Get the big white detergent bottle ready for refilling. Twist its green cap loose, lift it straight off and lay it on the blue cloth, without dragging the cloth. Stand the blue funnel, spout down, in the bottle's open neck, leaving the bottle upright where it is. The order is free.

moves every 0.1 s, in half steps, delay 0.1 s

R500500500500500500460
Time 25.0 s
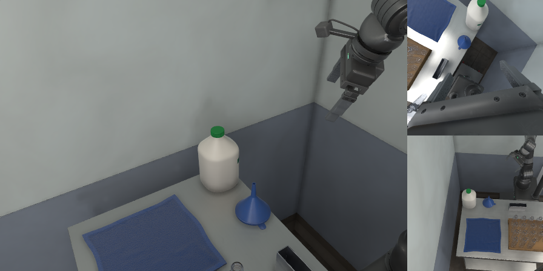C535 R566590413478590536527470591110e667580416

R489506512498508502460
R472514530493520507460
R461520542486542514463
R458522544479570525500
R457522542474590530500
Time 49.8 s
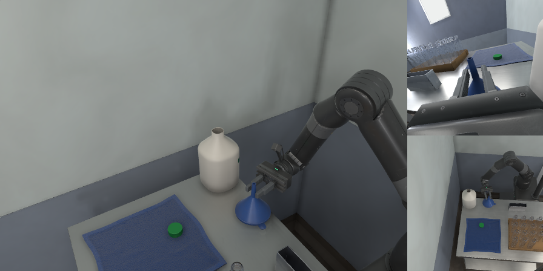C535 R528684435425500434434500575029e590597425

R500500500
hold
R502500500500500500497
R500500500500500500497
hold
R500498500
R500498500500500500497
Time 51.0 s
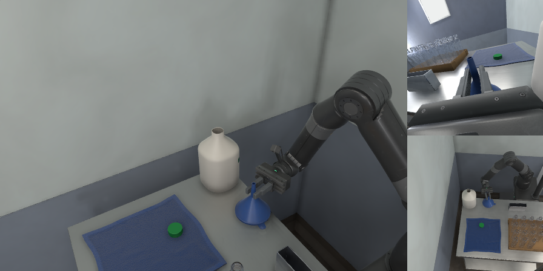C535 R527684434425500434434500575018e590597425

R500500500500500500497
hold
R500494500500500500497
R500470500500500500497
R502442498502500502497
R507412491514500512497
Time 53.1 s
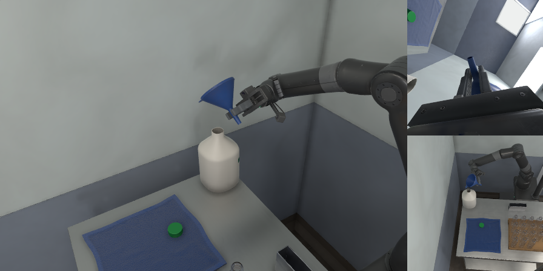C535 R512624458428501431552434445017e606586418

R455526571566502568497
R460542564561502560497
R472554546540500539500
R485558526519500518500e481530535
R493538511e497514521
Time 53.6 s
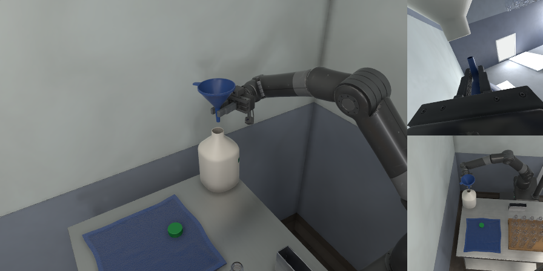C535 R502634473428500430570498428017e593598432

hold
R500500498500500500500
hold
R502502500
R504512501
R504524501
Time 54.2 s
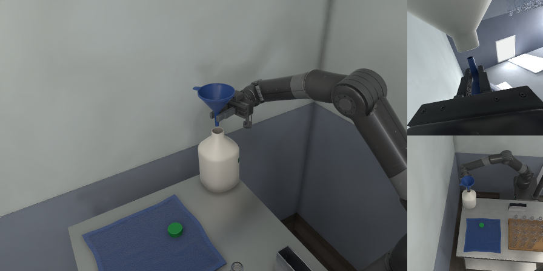C535 R502637474428500431569500428017e592600434

R504534499
R502540500
R500536500
R500526500
R500512500
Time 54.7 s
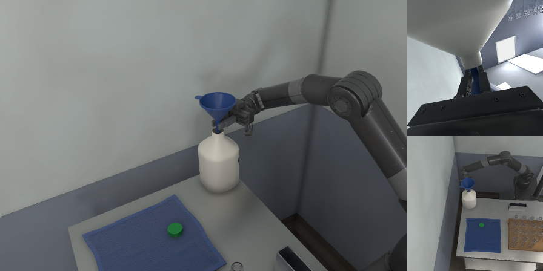C535 R503646474428500431569500428017e590602436

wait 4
R500498500500500500497
R500498498500500500497
R500498498500500500497
R500500500500500500497
R500500500500500500497
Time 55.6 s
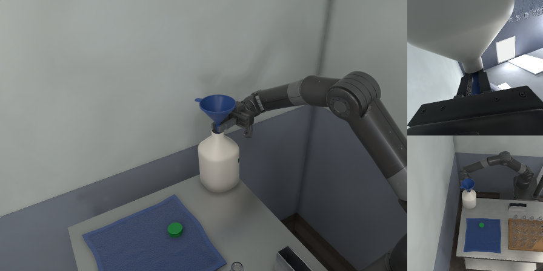C535 R502648474428500431569500428017e590603437

R500500500500500500497
R500498500500500500497
R500500500500500500497
R500500500500500500497
R500500500500500500497
R500498500500500500497
R502498500500500500540
R502500500500500500540
R500500500500500500540
R500500500500500500540
R500498500500500500540
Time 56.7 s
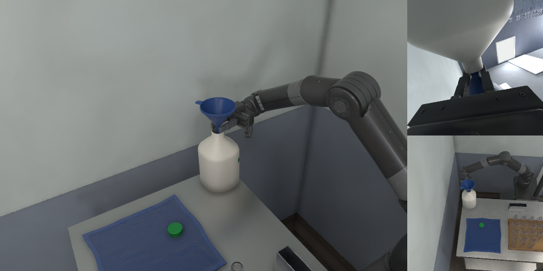C535 R503648474428500431569500428030e590603437

R500500500500500500540
R500500500500500500540
R500500500500500500537
hold
hold
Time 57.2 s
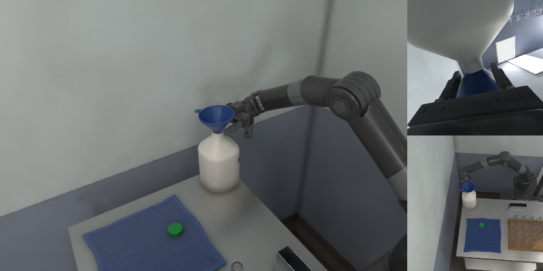C535 R503648474428500431569500428075e590603437

hold
hold
R509498509
R526498525e521498521
R542500541505500495500
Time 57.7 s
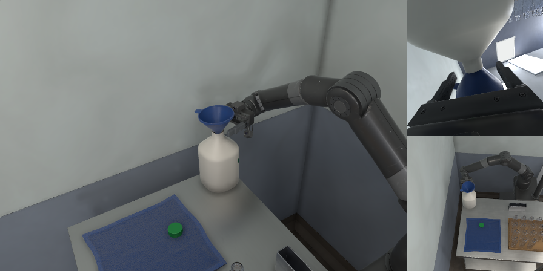C535 R503648474428500431569500428094e590603437

R551502549514500486500
R549504548521500479500
R547506544526500472500
R542506541530500470500
R540504539532500467500
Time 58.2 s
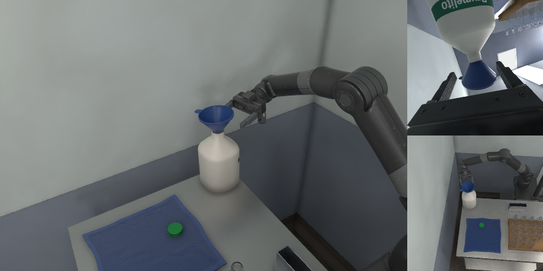C535 R516649487429520432569500428094e596601440

R537502535528500472500
R532500530519500479500
R521498521512500488500
R510498511
R502500502
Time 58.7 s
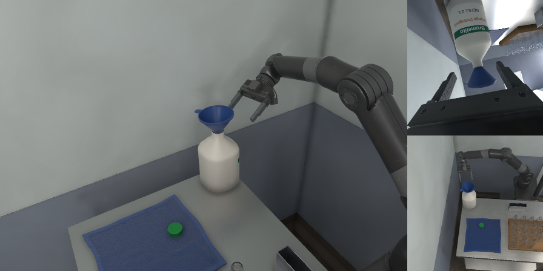C535 R524649495437548439569500428094e598599439

hold
hold
hold
hold
hold
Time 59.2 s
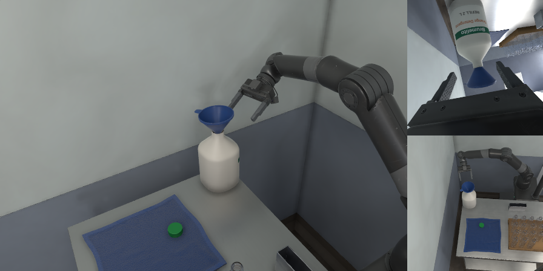C535 R525649496437550440569501428094e598599439

hold
hold
hold
hold
hold
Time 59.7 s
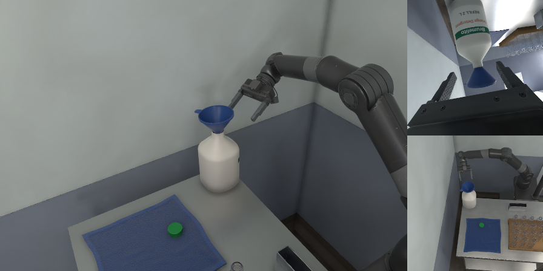C535 R525649496437549440569501428094e598599439

done
